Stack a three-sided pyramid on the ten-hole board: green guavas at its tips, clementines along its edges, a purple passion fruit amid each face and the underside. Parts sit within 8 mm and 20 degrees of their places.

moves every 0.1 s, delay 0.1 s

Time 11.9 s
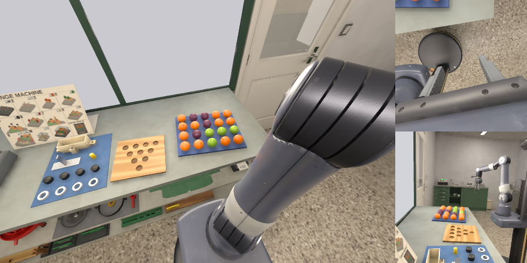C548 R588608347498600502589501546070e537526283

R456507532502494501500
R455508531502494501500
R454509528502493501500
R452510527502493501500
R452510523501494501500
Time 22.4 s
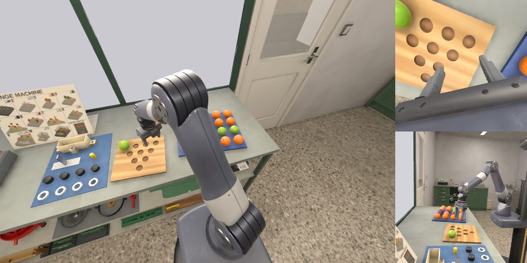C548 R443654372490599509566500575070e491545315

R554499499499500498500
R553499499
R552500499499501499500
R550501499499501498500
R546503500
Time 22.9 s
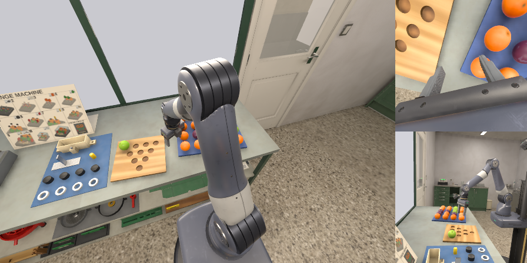C548 R472654372492599507567500575070e505538313

R533505500499500499500
R519505499
R508504499
hold
hold
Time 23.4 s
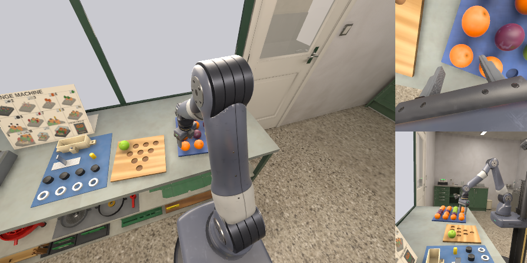C548 R484656372493600506567500575070e511537313

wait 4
R500500500
hold
hold
hold
R500507500500501500496
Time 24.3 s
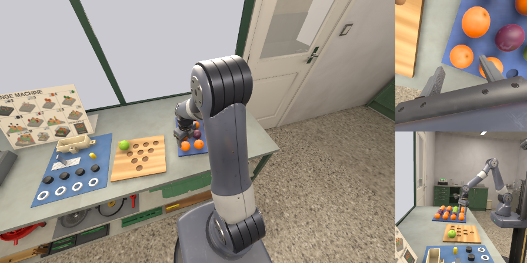C548 R484656372493600506567500575070e511537314

R500516501
R500524502500500499500
R500527502500500499496
R499522501
R500513500500500500496
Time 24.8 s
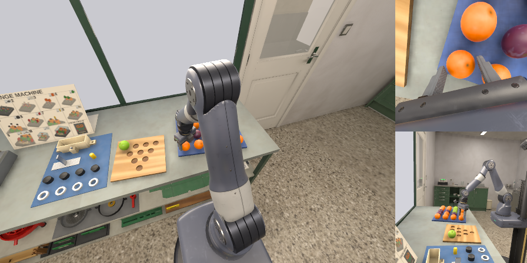C548 R483667373494600506567500574062e508541320

R500506499
R501501499501500501496
hold
R501499500500500500496
hold
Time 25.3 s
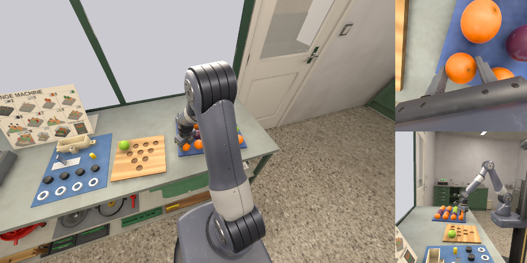C548 R483670373494600506567500574055e507543322

R500499500500500500496
hold
R501499499500500500506
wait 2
R500493500
R499484500
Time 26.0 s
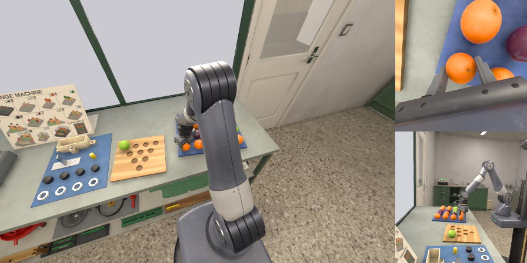C548 R483670373494600506567500574053e507543322

R495473499500499500500
R488465500500498500500
R474468501500497500500
R460476502500496500500
R452486502500495500500
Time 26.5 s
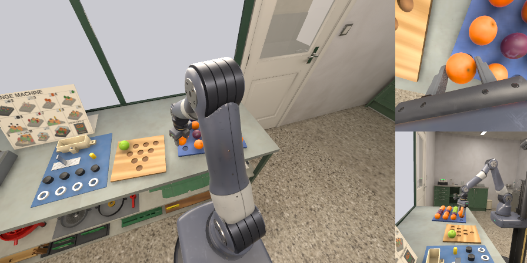C548 R476656373494600506565499576053e507538315

R450492502500494501500
R449496503500494501500
R449498503500495501500
R448499503500495501500
R448499502500494501500
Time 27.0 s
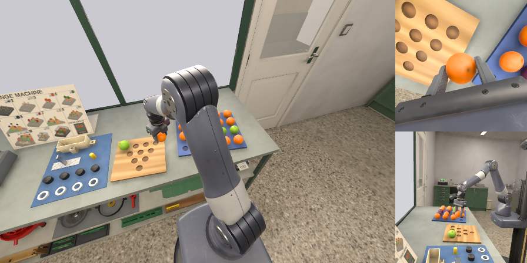C548 R449651375494600505557499582053e495544316

R449499502500494501500
R450499503500495501500
R453501503500495500500
R458503502500495500500
R471504501500496501500
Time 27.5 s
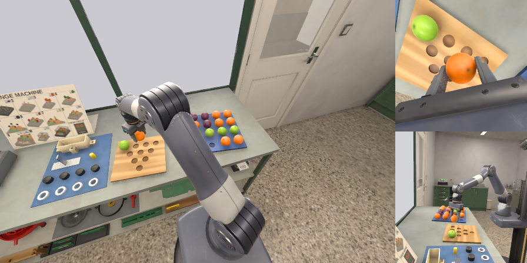C548 R421652377493600504548500587053e479556320

R484504501
R494502500
R499500499
hold
hold
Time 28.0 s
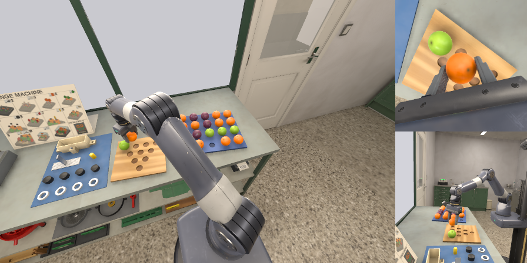C548 R412654377492600504545500589053e474562322

R501499500
hold
R501504499
R501511499
R501520499
R501526499
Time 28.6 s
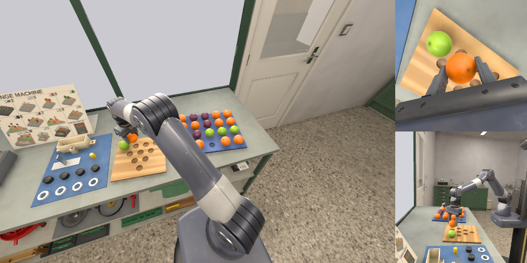C548 R412658377492600504545500589053e473563322

R501526499
R501519500
R502511500
R502505499
R501502499501500500513
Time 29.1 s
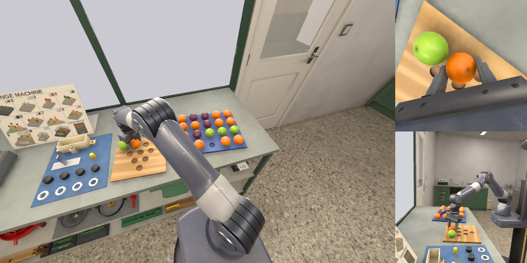C548 R412669377492600504545500589053e471569325

hold
hold
hold
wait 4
R502498499
hold
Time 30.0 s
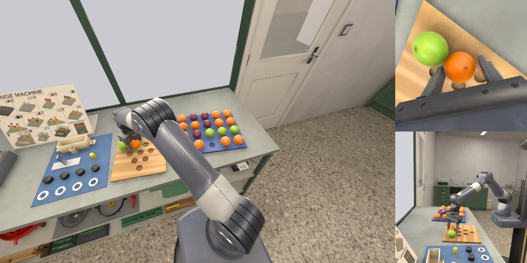C548 R412669377492600505545499589066e471569325

hold
R501499500
hold
R501498500
R502493499
R503486499
R509476499
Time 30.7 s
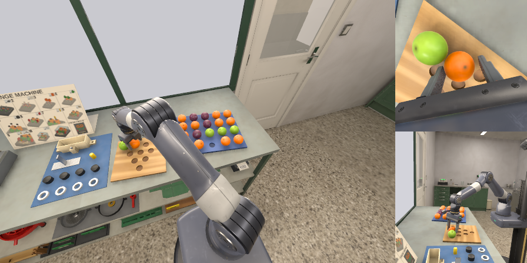C548 R412668377492600505545499589066e471568324

R517469501500502500504
R530472504500504500500
R541480507499505500500
R548488509499506500500
R550493510500506500500
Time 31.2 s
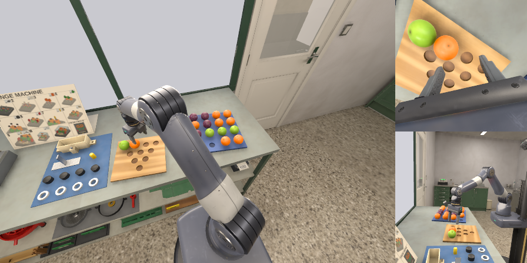C548 R424655379492600505550500587070e480557322

R551497510500506500500
R551498510500506500500
R550498510500506500500
R550498510500506499500
R550499511500506499500
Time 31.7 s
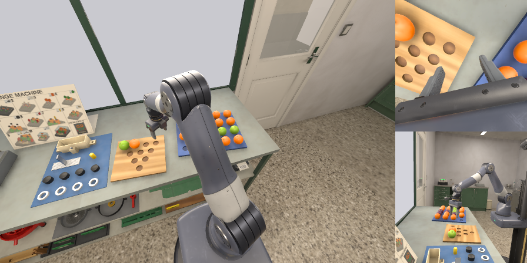C548 R451653385492600505559500580070e495548323

R550500510500506500500
R547501509500506500500
R543503509500505500500
R529505506500504499500
R517506503
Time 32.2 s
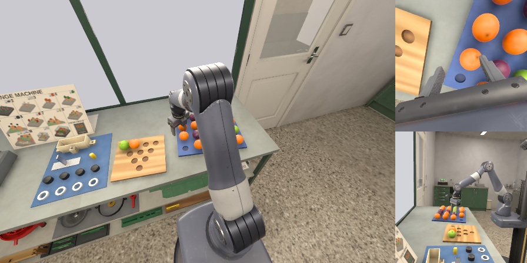C548 R477654390493600506568501573070e507545324

R508504500500501500500
hold
hold
hold
R500499500
R500500500500500500496
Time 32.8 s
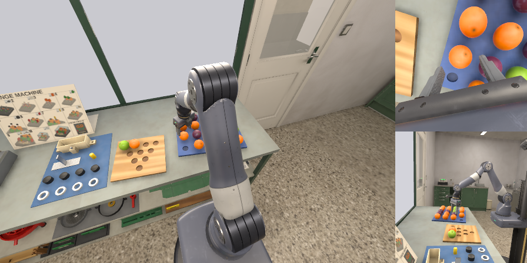C548 R481656391493600506570501572070e508545325

R499507499
R499516499501500499500
R499524500
R499527500500500500496
R499522500
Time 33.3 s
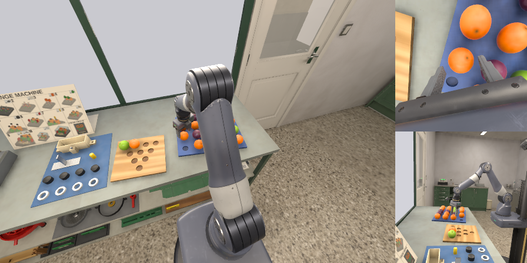C548 R480663391494600506570499572066e506548328

R500513500501500500496
R500506500
R501501500500500500496
hold
R501499499500500500496
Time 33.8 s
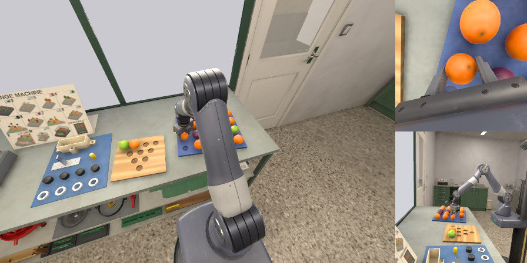C548 R480670392494600506569499572056e505551332

hold
R500499499500500500496
hold
R501499499500500501506
hold
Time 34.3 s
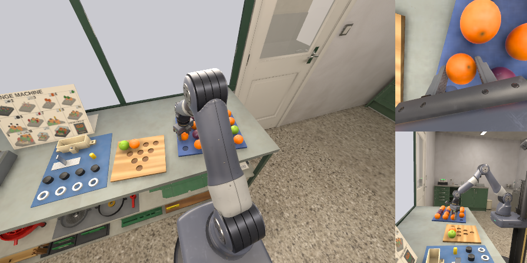C548 R480670391495600506569499572054e505551332

hold
R501493500
R500485499
R496474498
R490466497500499500500
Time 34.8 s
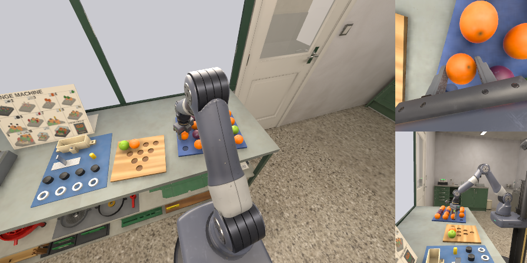C548 R480667391494600506570500572053e506550330

R477468495500496500500
R465475492500493500500
R457484490500492500500
R453490489500492500500
R452495489500492500500
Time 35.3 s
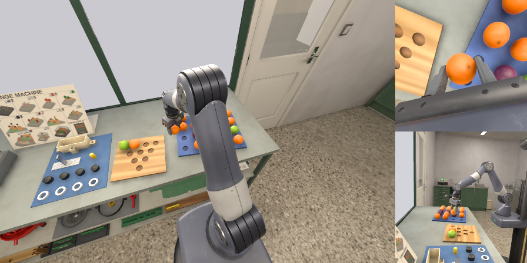C548 R465653389494600506563500578053e501546323

R452498489500492500500
R452499489500492501500
R454500489500492501500
R456501489500492501500
R461502491500493500500
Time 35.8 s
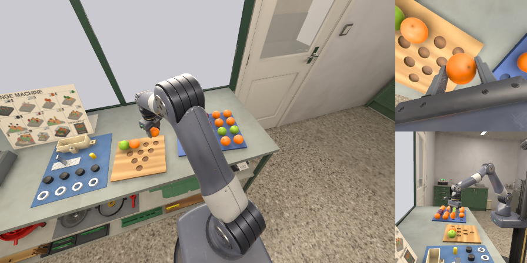C548 R439652383493600505550499586053e488551322

R473504494500495500500
R485505496500497501500
R495503498
hold
hold
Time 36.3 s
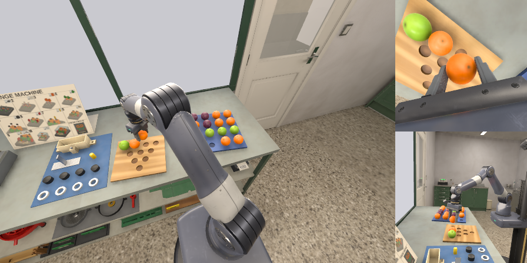C548 R425654380492600504543500590053e481556323

hold
R502507499
R502516499500499500500
R502524499
R502526499
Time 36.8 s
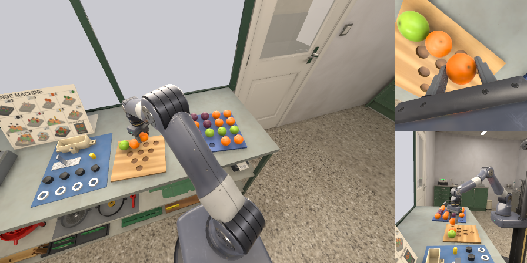C548 R425659380492600504542500591053e480558323

R502522499
R501515499
R501508499
R501504499500500500513
hold
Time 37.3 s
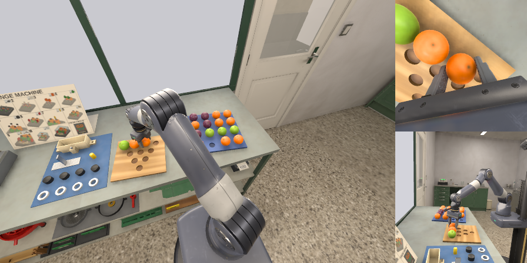C548 R426669380492600504542500591053e478562326

hold
hold
hold
hold
R502492500
R503484500
